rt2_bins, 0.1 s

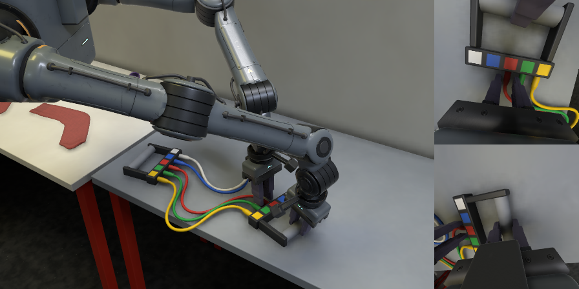R 598 -77 822, -8 29 -95, 68 -68 -26, 27. L 507 15 829, 5 -5 -100, -70 -71 0, 25. Base. Camera 496 -876 1589, -10 83 -55, 100 9 -4

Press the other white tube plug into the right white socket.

0 128 128 128 128 128 128 255 127 135 138 126 127 142 187 128 128 128
